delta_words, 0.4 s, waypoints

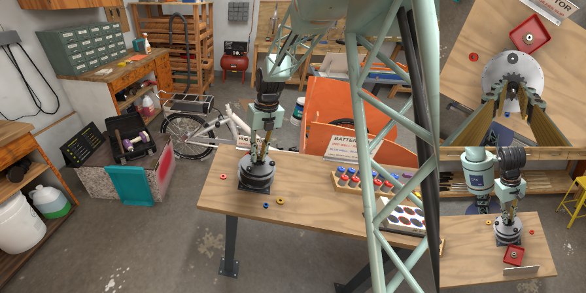R 174 568 683, 0 100 0, 98 0 18, 25. Base. Camera 732, 0 60 80, 100 0 0

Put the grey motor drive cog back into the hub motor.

R down 1 open 17 B500500500
